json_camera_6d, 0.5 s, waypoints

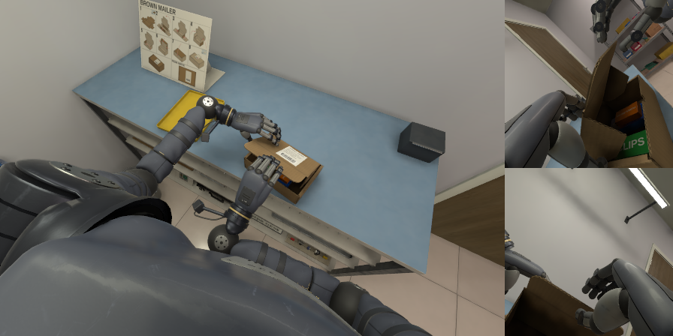R 37 -8 537, 50 -49 71, 20 -73 -65, 24, tips 15 24 124, 21 64 126, 4 63 126, -12 66 122, -27 68 109. L 45 -87 677, 58 48 66, -76 0 66, 75, tips 15 -1 122, 21 -91 126, 4 -91 125, -12 -93 122, -27 -94 108. Base. Head 26 60. Camera 1452, 0 -50 -87
{"right": {"position": [0.037, -0.008, 0.537], "rotation": [-0.843, -0.468, 0.266, 0.204, -0.735, -0.647], "gripper": 0.024, "thumb": [0.015, 0.024, 0.124], "index": [0.021, 0.064, 0.126], "middle": [0.004, 0.063, 0.126], "ring": [-0.012, 0.066, 0.122], "little": [-0.027, 0.068, 0.109]}, "left": {"position": [0.045, -0.087, 0.677], "rotation": [-0.311, 0.878, -0.364, -0.755, 0.004, 0.656], "gripper": 0.075, "thumb": [0.015, -0.001, 0.122], "index": [0.021, -0.091, 0.126], "middle": [0.004, -0.091, 0.125], "ring": [-0.012, -0.093, 0.122], "little": [-0.027, -0.094, 0.108]}, "base": [0.000, 0.000, 0.000], "head": [0.455, 1.047]}

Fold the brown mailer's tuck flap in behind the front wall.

{"right": {"position": [0.034, -0.006, 0.532], "rotation": [-0.822, -0.494, 0.285, 0.231, -0.745, -0.625], "gripper": 0.005, "thumb": [0.015, 0.034, 0.125], "index": [0.021, 0.053, 0.126], "middle": [0.004, 0.051, 0.126], "ring": [-0.012, 0.055, 0.122], "little": [-0.027, 0.057, 0.109]}, "left": {"position": [0.045, -0.083, 0.682], "rotation": [-0.311, 0.875, -0.371, -0.754, 0.011, 0.657], "gripper": 0.085, "thumb": [0.018, 0.009, 0.121], "index": [0.021, -0.090, 0.126], "middle": [0.004, -0.091, 0.125], "ring": [-0.012, -0.092, 0.122], "little": [-0.027, -0.094, 0.108]}, "base": [0.000, 0.000, 0.000], "head": [0.455, 1.047]}
